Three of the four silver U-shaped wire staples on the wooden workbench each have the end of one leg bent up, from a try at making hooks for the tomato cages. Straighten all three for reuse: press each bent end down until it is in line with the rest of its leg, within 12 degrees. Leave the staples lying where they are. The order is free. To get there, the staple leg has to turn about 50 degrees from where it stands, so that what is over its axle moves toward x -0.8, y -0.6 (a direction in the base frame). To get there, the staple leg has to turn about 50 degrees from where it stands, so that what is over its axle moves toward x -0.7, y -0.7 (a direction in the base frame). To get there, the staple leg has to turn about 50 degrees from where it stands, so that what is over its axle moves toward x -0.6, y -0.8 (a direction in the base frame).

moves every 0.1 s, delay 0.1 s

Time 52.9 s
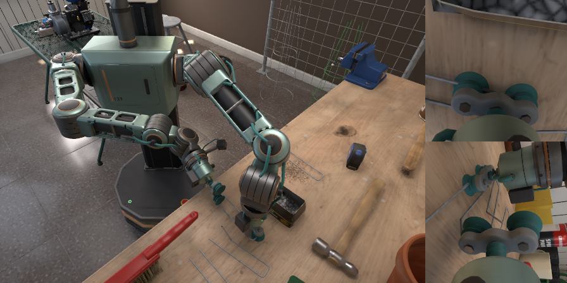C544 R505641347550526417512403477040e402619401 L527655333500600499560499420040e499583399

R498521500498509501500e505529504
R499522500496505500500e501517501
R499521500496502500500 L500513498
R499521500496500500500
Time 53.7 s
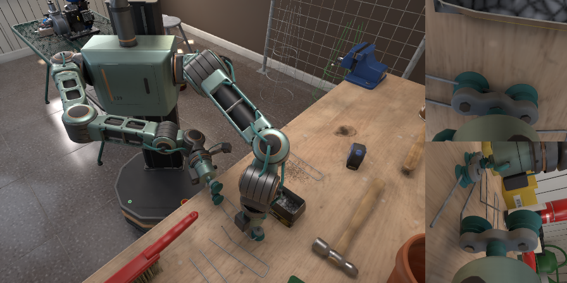C544 R504642349538511408502401488040e405625402 L526655333500600499560499420040e499583399

R501524498499500503500
R501524497500500503500
hold
hold
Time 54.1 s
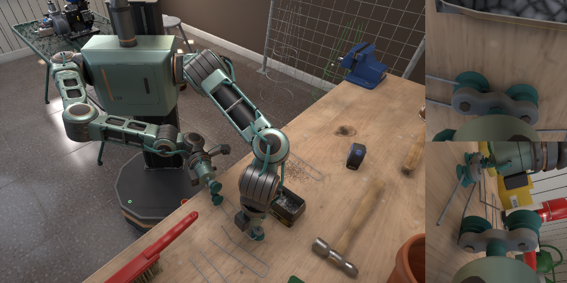C544 R503644349538507408500400492040e405624402 L526655333500600499560499420040e499583399

R502521496
hold
R502519497
R501510497 L500514498
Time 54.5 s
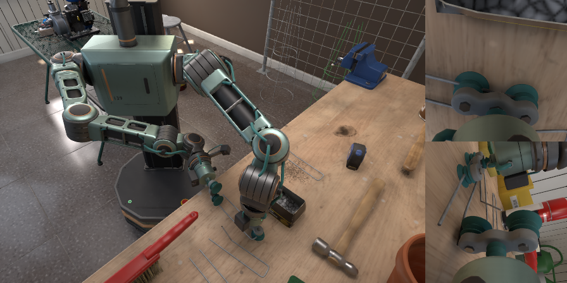C544 R504644349538507408500400493040e405624402 L526655333500600499560499420040e499583399

R500500498
R499491499501496502500 L500509498498500498500
R499484497502493500500 L501504497494500495500
R497481491503490501500 L501500497491500493500
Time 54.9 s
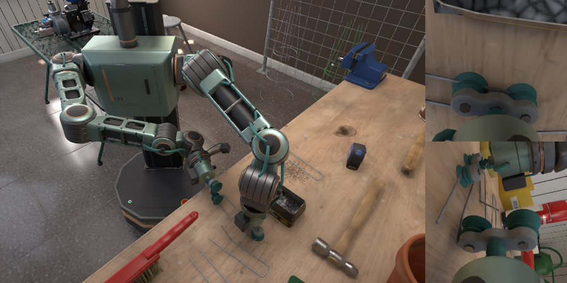C544 R503642350540509409503400491040e403623401 L526655333501600498560497420040e496581399

R494482485504487503500 L501496497489500491500
R492485483504486504500 L502496496490500492500e466499501
R492489485504486504500 L503498495493500494500
R494494487503488504500 L506500493496499496500
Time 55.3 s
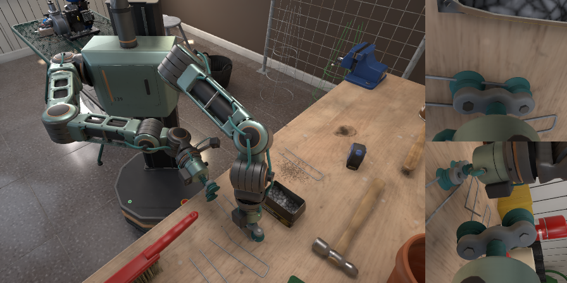C544 R501634344555515418508401487040e393619397 L527653332512598483559479422040e482579400

R496499490503491503500 L508501492
R497500494502495501500 L508502490499498499500
L509502488499497500500
R500501499500499500500 L510501488500496500500
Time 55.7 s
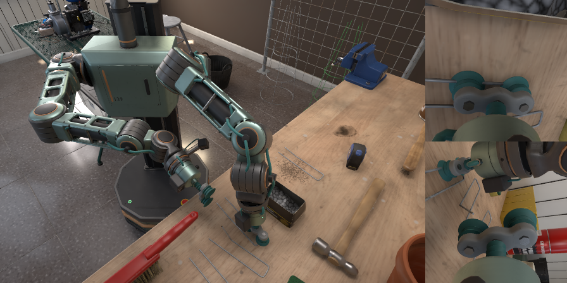C544 R499632340565521427514402484040e388617396 L530653328516597479559474424040e482580399

L510501488500497500500
L508502489500497500500
L507502491500497500500
L505501494
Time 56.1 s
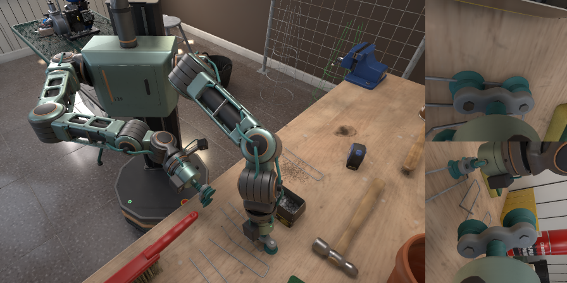C544 R499632340565521427514402484040e388617395 L534653323517597481563474427040e490583398

L503500496500499501500
L500495499504499504500
L497489501507500507500
L494480503508500508500
